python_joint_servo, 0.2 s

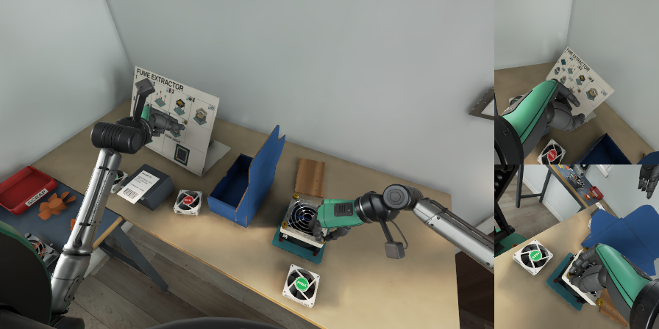R joints 36 43 -61 91 85 -57 -62, 394 -101 125, 1 0 -100, -2 100 0, 3, tips 15 37 125, 23 54 124, 6 55 125, -10 40 66, -21 39 59. L joints -2 16 11 117 9 -58 73, 521 334 306, 65 -41 -64, -54 -84 0, 8, tips 15 -31 124, 15 -63 125, 7 -44 75, -10 -40 66, -21 -39 60. Torso joints 454. Base. Head 15 48. Camera 74 20 711, 65 17 -74, 26 -97 0
right.servo_j([0.630, 0.747, -1.073, 1.590, 1.482, -0.996, -1.082])
right.gripper.move(0.003)
right.move_thumb(0.015, 0.037, 0.125)
right.move_index(0.023, 0.054, 0.124)
right.move_middle(0.006, 0.055, 0.125)
right.move_ring(-0.010, 0.040, 0.066)
right.move_little(-0.021, 0.039, 0.059)
left.servo_j([-0.042, 0.275, 0.199, 2.039, 0.154, -1.011, 1.269])
left.gripper.move(0.008)
left.move_thumb(0.015, -0.031, 0.124)
left.move_index(0.015, -0.063, 0.125)
left.move_middle(0.007, -0.044, 0.075)
left.move_ring(-0.010, -0.040, 0.066)
left.move_little(-0.021, -0.039, 0.060)
torso.move(0.454)
base.move(0.000, 0.000, 0.000)
head.move(0.260, 0.838)

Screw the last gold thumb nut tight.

right.servo_j([0.398, 0.779, -0.912, 1.775, 1.042, -0.832, -0.430])
right.gripper.move(0.005)
right.move_index(0.024, 0.057, 0.126)
right.move_middle(0.006, 0.057, 0.125)
left.servo_j([-0.039, 0.275, 0.199, 2.034, 0.154, -1.010, 1.269])
left.move_thumb(0.015, -0.030, 0.124)
left.move_index(0.016, -0.062, 0.125)
left.move_ring(-0.010, -0.040, 0.065)
left.move_little(-0.021, -0.039, 0.059)
head.move(0.258, 0.838)
